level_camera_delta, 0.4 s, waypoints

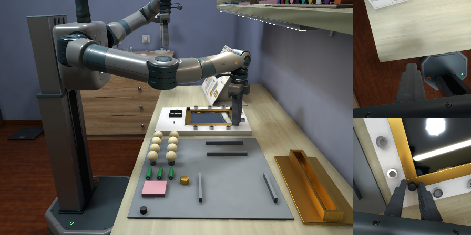R 239 465 1155, 0 100 0, 47 0 88, 27. L -64 210 1751, 0 100 0, -5 0 -100, 0. Base. Camera 512, -1 36 93, 100 3 0

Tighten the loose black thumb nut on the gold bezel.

R500500500500376500500 L500500500500500500501 B500500500
